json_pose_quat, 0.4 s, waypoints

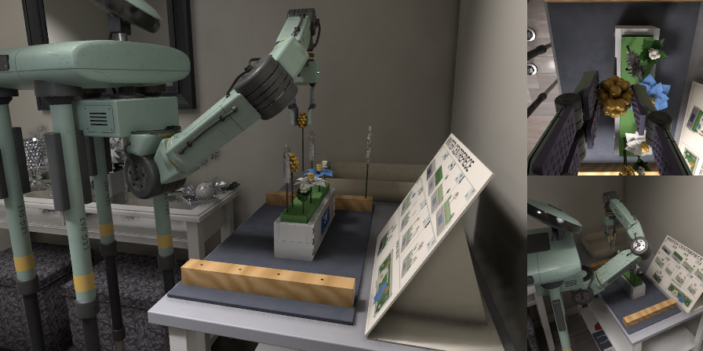R 473 312 289, 0 1 -100, 99 17 0, 29. Base. Camera 899 -707 383, -46 86 -22, 88 47 -3
{"arm": {"position": [0.473, 0.312, 0.289], "rotation": [0.002, -0.645, -0.764, -0.002], "gripper": 0.029}, "base": [0.000, 0.000, 0.000]}

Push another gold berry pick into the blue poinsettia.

{"arm": {"position": [0.498, 0.291, 0.266], "rotation": [0.001, -0.644, -0.765, 0.002], "gripper": 0.016}}
